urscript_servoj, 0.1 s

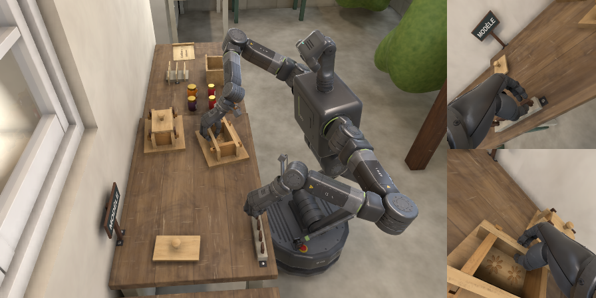R joints 126 32 -110 117 -110 69 -94, 498 -72 71, -1 0 -100, 100 8 -1, 13, tips 15 32 125, 24 60 126, 6 60 126, -11 43 56, -22 41 51. L joints 117 90 -97 128 78 -66 32, 425 346 69, 0 0 -100, -99 17 0, 12, tips 15 -33 124, 24 -58 125, 6 -60 125, -10 -40 67, -21 -39 60. Torso joints 181. Base. Camera 693 1004 1035, -16 -71 -69, -97 23 -1
servoj([2.1997, 0.5564, -1.9203, 2.0364, -1.9185, 1.2097, -1.6412]) # right
rq_move(220) # right
set_thumb([0.015, 0.032, 0.125]) # right
set_index([0.024, 0.060, 0.126]) # right
set_middle([0.006, 0.060, 0.126]) # right
set_ring([-0.011, 0.043, 0.056]) # right
set_little([-0.022, 0.041, 0.051]) # right
servoj([2.0460, 1.5643, -1.6862, 2.2367, 1.3630, -1.1595, 0.5574]) # left
rq_move(224) # left
set_thumb([0.015, -0.033, 0.124]) # left
set_index([0.024, -0.058, 0.125]) # left
set_middle([0.006, -0.060, 0.125]) # left
set_ring([-0.010, -0.040, 0.067]) # left
set_little([-0.021, -0.039, 0.060]) # left
set_torso([0.181])
set_base([0.000, 0.000, 0.0000])

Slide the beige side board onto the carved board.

servoj([2.2422, 0.5714, -1.8867, 2.0155, -1.8467, 1.2318, -1.6998]) # right
rq_move(205) # right
set_thumb([0.015, 0.027, 0.125]) # right
set_index([0.024, 0.065, 0.126]) # right
set_middle([0.006, 0.065, 0.126]) # right
set_ring([-0.011, 0.042, 0.058]) # right
set_little([-0.021, 0.042, 0.052]) # right
servoj([2.0289, 1.5696, -1.6952, 2.2416, 1.3436, -1.1388, 0.5627]) # left
rq_move(244) # left
set_thumb([0.015, -0.037, 0.124]) # left
set_index([0.024, -0.054, 0.125]) # left
set_middle([0.006, -0.055, 0.125]) # left
set_little([-0.021, -0.040, 0.060]) # left
set_base([0.000, 0.000, -0.0002])
